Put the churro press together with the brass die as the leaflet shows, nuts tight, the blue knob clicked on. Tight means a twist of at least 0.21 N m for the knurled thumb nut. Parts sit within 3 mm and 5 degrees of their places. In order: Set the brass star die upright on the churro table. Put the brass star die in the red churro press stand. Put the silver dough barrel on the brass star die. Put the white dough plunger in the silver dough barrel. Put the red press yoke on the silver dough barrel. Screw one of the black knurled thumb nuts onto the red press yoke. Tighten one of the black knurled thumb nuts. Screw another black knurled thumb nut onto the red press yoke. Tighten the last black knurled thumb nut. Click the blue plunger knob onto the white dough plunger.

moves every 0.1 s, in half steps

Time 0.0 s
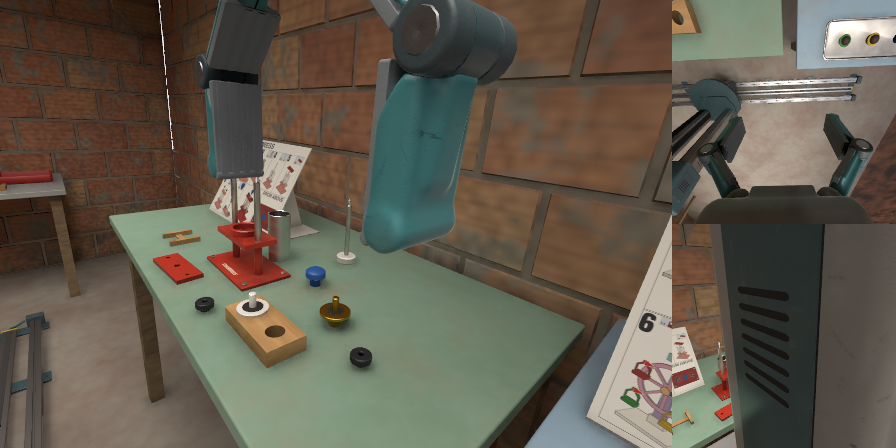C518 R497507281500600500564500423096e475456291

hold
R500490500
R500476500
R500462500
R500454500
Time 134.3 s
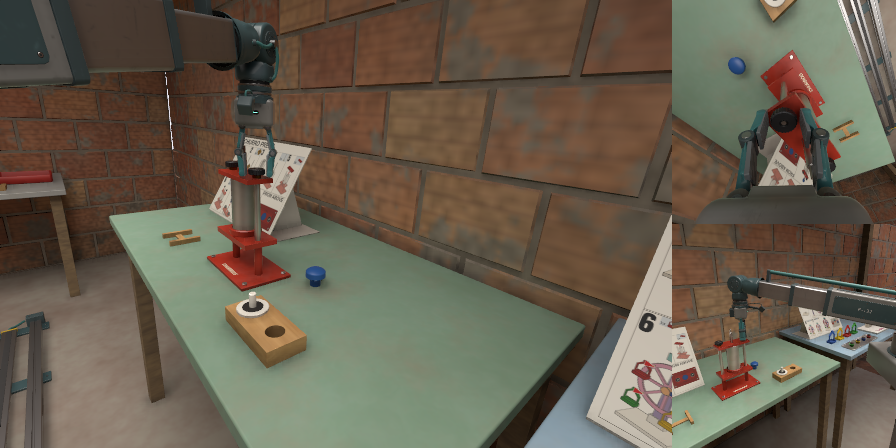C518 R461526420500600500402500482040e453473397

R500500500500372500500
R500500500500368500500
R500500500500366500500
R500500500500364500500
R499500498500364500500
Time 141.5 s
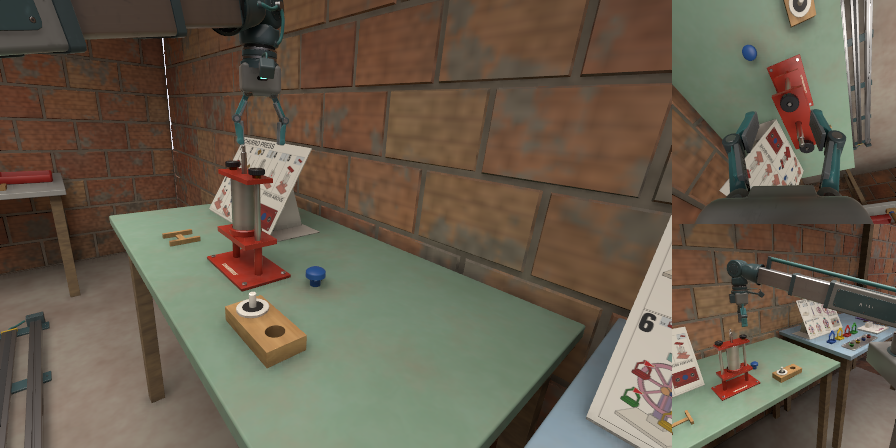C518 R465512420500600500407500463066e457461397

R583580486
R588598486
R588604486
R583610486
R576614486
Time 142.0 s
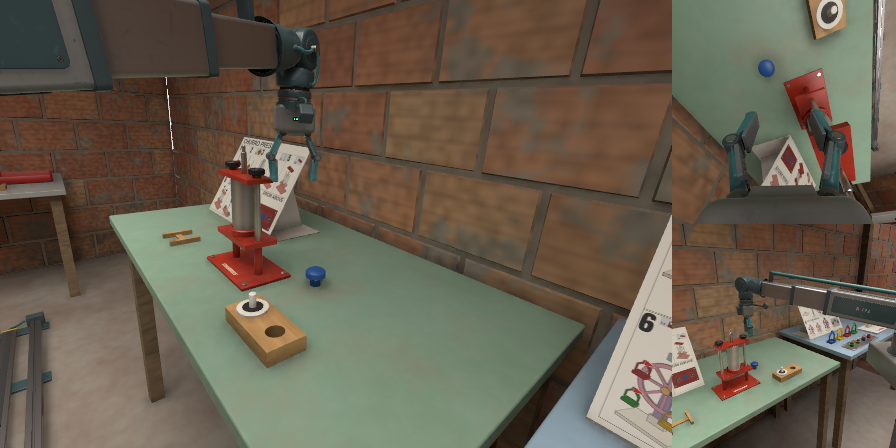C518 R480528417500600500407500464066e471477394

R565620488
R553626491
R541628494
R526626496
R515610498
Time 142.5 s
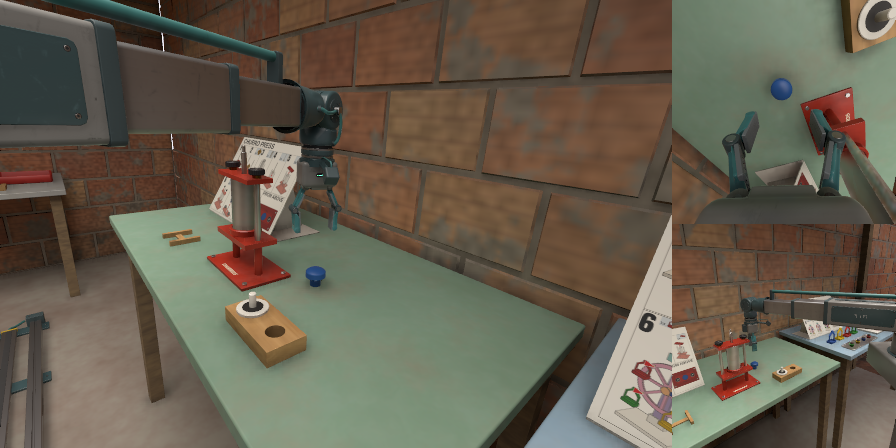C518 R493556415500600500407500464066e480498393

R508584497
R503554498
hold
hold
hold
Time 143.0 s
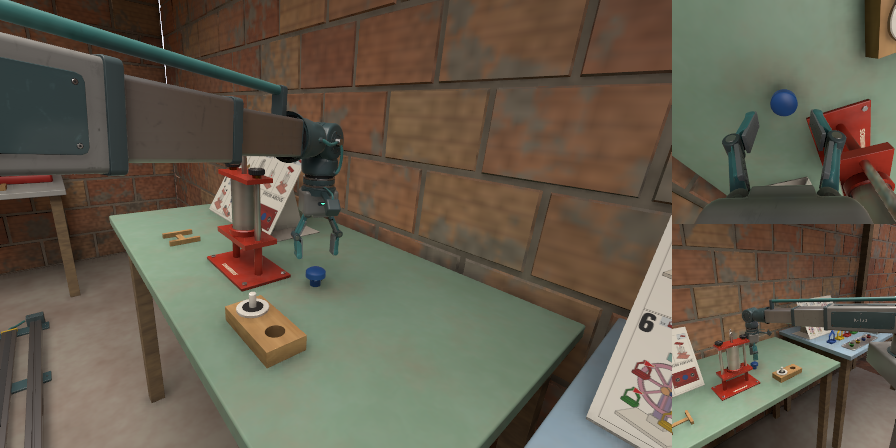C518 R494567414500600500407500464066e481508393

hold
R498516501
R498532501
R499556503
R501568502
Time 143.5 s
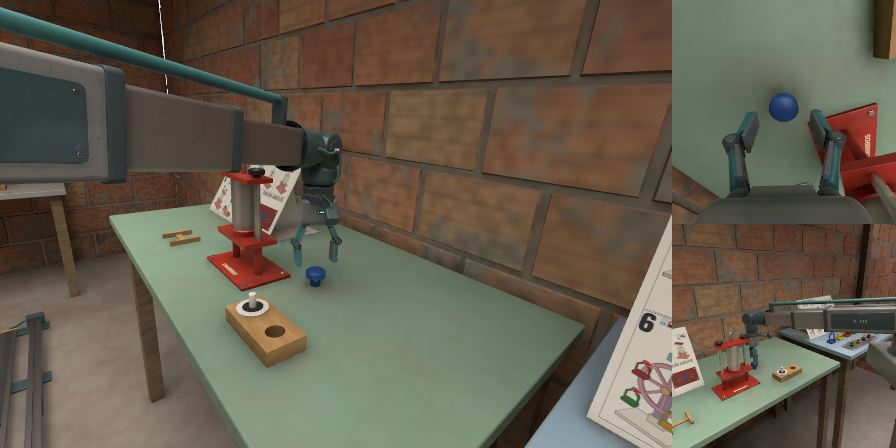C518 R493573415500600500407500464066e481512393

R500564500
R500550500
R500530500
hold
R500506500
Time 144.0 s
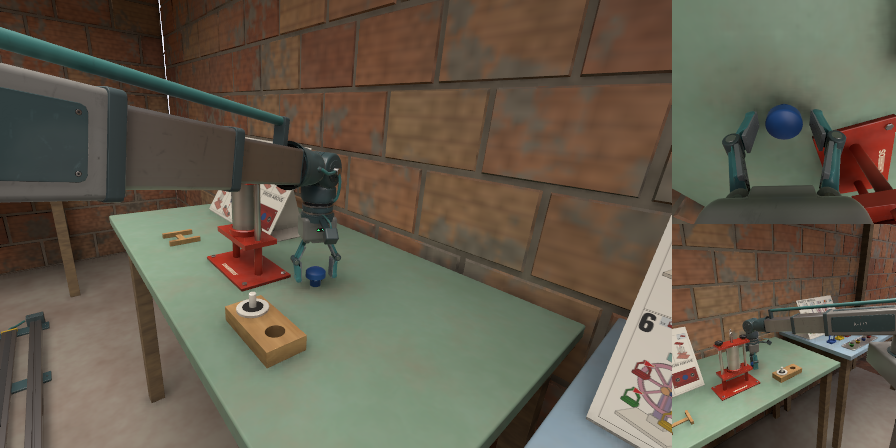C518 R494581415500600500407500464066e481520393

hold
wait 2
R500500500500500500460
R500500500500500500460
R500500500500500500460
R500500500500500500460
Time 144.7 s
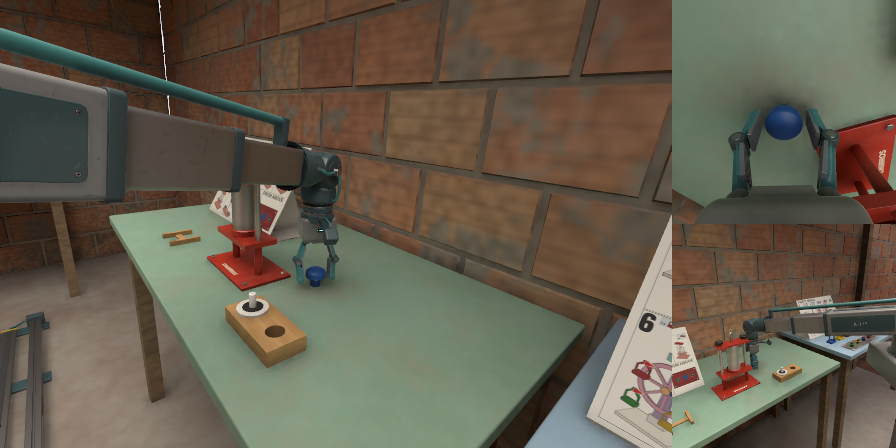C518 R494581415500600500407500464051e481520393

R500500500500500500460
R500500500500500500490
R500500500500500500490
R500500500500500500490
R500494500
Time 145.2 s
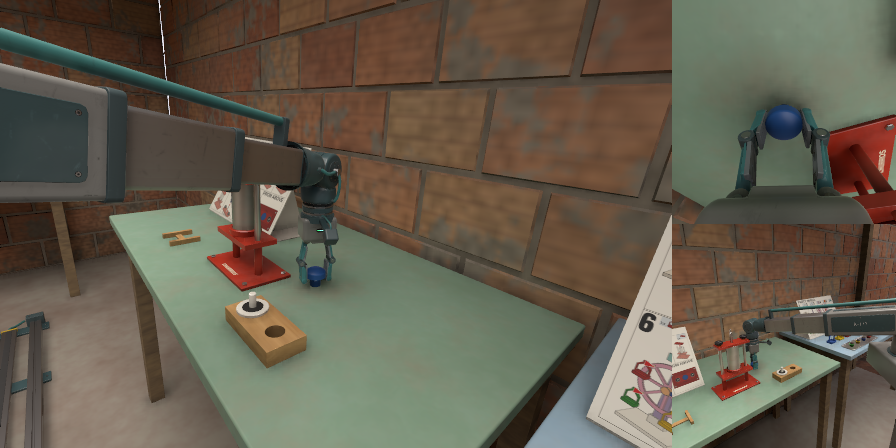C518 R493581415500600500407500464041e481520393

R500480500
R500454500
R500424500
R500396500
R499376498
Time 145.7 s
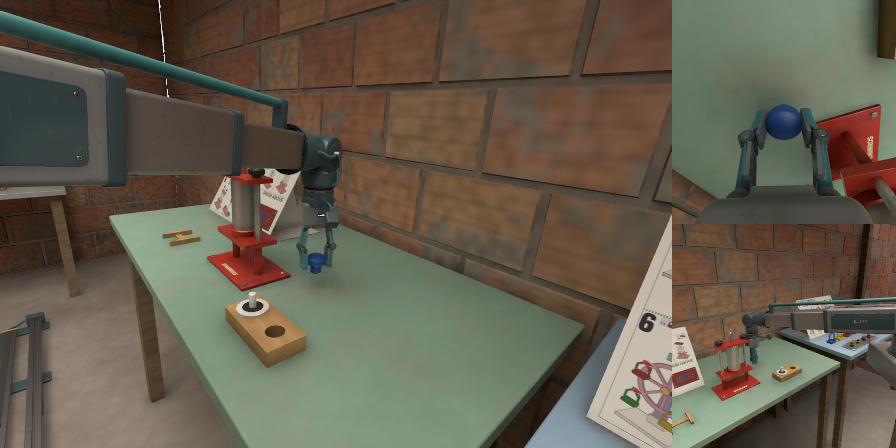C518 R494571415500600500407500464041e481511393

R499366498500498500500
R496364500
R489364505
R478366509500498500500
R465370515500496500500
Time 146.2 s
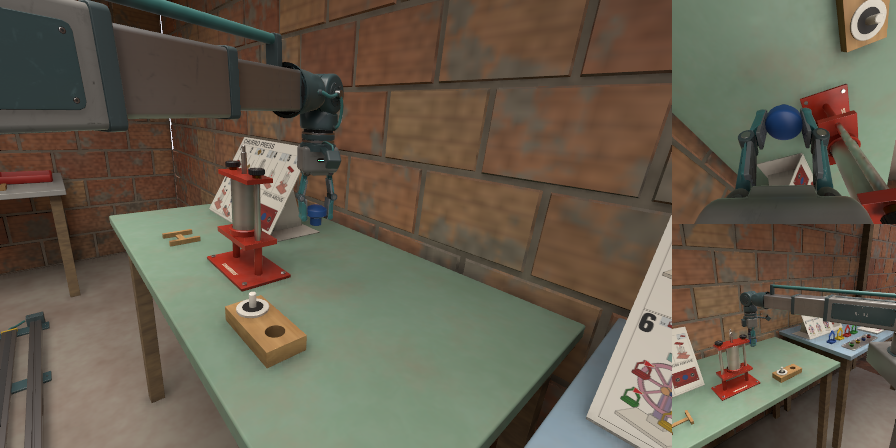C518 R492544415500600500407501463041e480488393

R447376521
R431386526
R417396533498498501500
R407406537
R402412540498498501500
